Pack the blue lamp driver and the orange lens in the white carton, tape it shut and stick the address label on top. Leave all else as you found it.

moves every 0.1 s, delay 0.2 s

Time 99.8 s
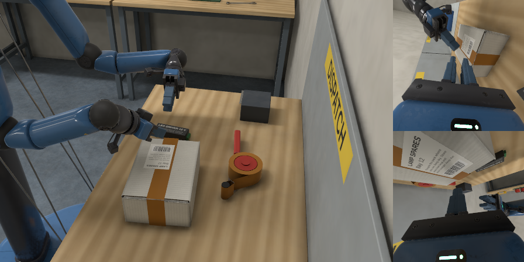C536 R476667476555564553431500572000e368652457 L478661503489527404503596527016e404644562

R475475496500500500540 L476474511500500500540
R472472496500500500540 L473471512500500500540
R473472496500500500535 L475472511500500500540
R479479497 L481479509500501500526
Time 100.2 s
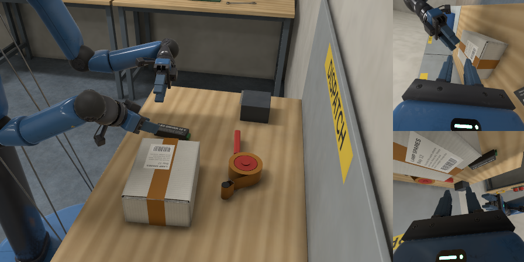C536 R467658475556564553431501572042e363652458 L469652507490527404503596527036e397647564

R487487498 L488487506
R495494499 L495494502
hold
hold
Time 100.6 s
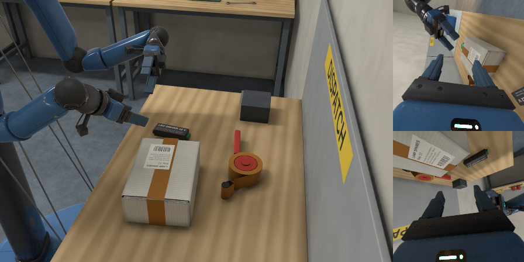C536 R459650474556564553431501572070e359651460 L462644510490528405503596528070e391649565

hold
hold
hold
hold
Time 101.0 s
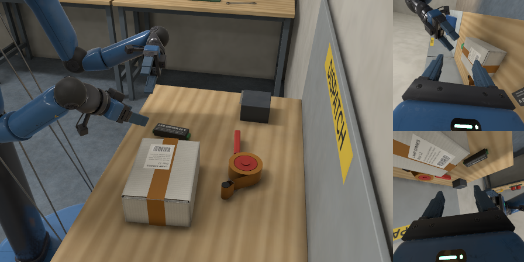C536 R459650474556564553431500572070e359651460 L462644510489528404503596527070e391649565

hold
hold
hold
hold
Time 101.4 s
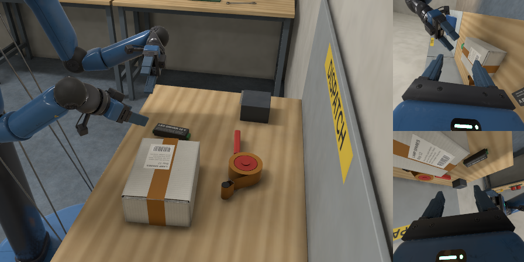C536 R459650474556564553431500572070e359651460 L462644510489527404503596527070e391649565

hold
hold
hold
hold
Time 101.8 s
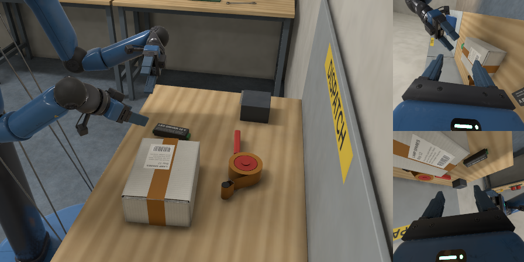C536 R459650474556564553431500572070e359651460 L462644510489527404503596527070e391649565

done
